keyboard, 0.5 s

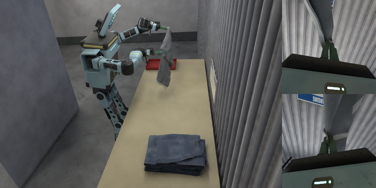R 108 687 1700, 98 0 -22, 20 44 88, 6. L 173 514 1798, 94 26 -23, 25 -2 97, 5. Base. Camera 1127, -6 54 84, 99 10 0

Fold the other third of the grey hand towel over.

R> d6 f7 w21 i5 e1 l1 x4 L> z2
